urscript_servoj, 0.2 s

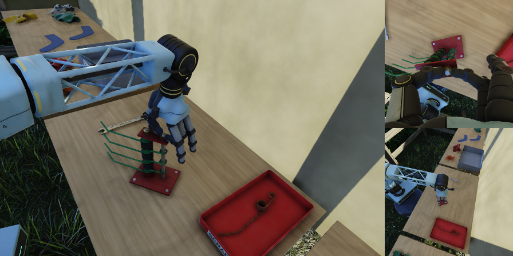R joints 7 21 35 78 -5 86 80, 666 231 224, -7 10 -99, 59 -80 -12, 12, tips 0 -21 157, 30 95 177, 0 14 160, -30 94 176. Torso joints 199. Base. Camera 535 -294 716, 30 71 -64, 94 -33 9
servoj([0.1266, 0.3585, 0.6167, 1.3578, -0.0818, 1.5031, 1.3972])
rq_move(235)
set_thumb([0.000, -0.021, 0.157])
set_index([0.030, 0.095, 0.177])
set_middle([0.000, 0.014, 0.160])
set_ring([-0.030, 0.094, 0.176])
set_torso([0.199])
set_base([0.000, 0.000, 0.0000])

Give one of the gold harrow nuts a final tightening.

servoj([0.0908, 0.3136, 0.5387, 1.4035, -0.0392, 1.4369, 1.7633])
rq_move(255)
set_thumb([0.000, -0.008, 0.151])
set_index([0.030, 0.094, 0.177])
set_middle([0.000, -0.008, 0.145])
set_base([0.000, 0.000, -0.0001])
